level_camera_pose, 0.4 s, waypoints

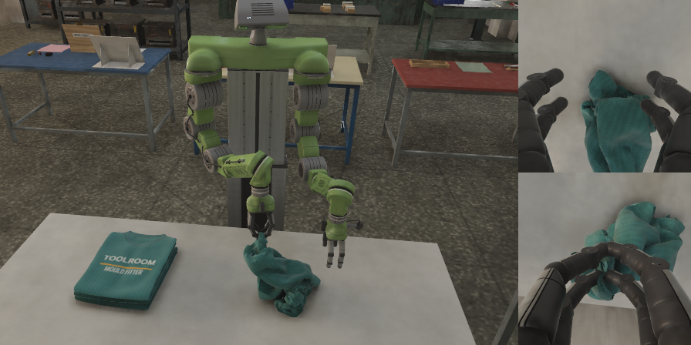R 19 939 1164, 2 98 -17, 99 0 13, 0, tips 18 -1 147, 18 7 148, -18 8 147, -18 -9 147. L 268 1000 1132, -1 100 0, 0 0 -100, 90, tips 18 53 147, 18 -53 147, -18 -53 147, -18 53 147. Base. Camera 1160, 1 51 86, 100 -1 0
R505735541502598483599500513000t500500500i500500500m500500500r500500500 L567750533499600500500500400090t500500500i500500500m500500500r500500500 B500500500

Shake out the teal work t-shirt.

R502716536509593465598499521000t500535473i500451457m500453459r500549459 Lt500501500i500499500m500499500r500501500
